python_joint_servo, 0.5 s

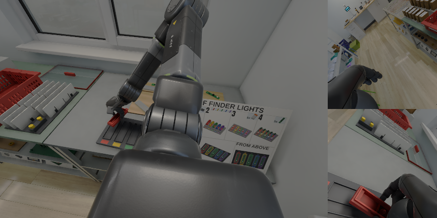R joints 7 115 -52 130 14 -30 106, 298 -466 83, 0 0 -100, 95 -31 0, 19, tips 16 23 124, 15 69 125, 6 45 62, -10 42 56, -22 41 51. L joints 113 24 -57 78 68 -111 45, 517 139 524, 0 0 -100, -100 0 0, 96, tips 15 12 123, 21 -106 124, 4 -106 125, -13 -107 122, -28 -104 102. Torso joints 291. Base. Head -81 47. Camera 23 -81 601, 7 -67 -74, -99 -15 4
right.servo_j([0.125, 2.013, -0.908, 2.269, 0.252, -0.516, 1.848])
right.gripper.move(0.019)
right.move_thumb(0.016, 0.023, 0.124)
right.move_index(0.015, 0.069, 0.125)
right.move_middle(0.006, 0.045, 0.062)
right.move_ring(-0.010, 0.042, 0.056)
right.move_little(-0.022, 0.041, 0.051)
left.servo_j([1.970, 0.427, -0.989, 1.362, 1.195, -1.946, 0.784])
left.gripper.move(0.096)
left.move_thumb(0.015, 0.012, 0.123)
left.move_index(0.021, -0.106, 0.124)
left.move_middle(0.004, -0.106, 0.125)
left.move_ring(-0.013, -0.107, 0.122)
left.move_little(-0.028, -0.104, 0.102)
torso.move(0.291)
base.move(0.000, 0.000, 0.000)
head.move(-1.420, 0.819)

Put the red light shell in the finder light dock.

right.servo_j([-0.047, 1.850, -0.700, 2.206, 0.262, -0.482, 1.609])
right.gripper.move(0.003)
right.move_thumb(0.017, 0.039, 0.121)
right.move_index(0.017, 0.054, 0.122)
right.move_middle(0.007, 0.045, 0.062)
right.move_ring(-0.010, 0.042, 0.057)
right.move_little(-0.021, 0.041, 0.051)
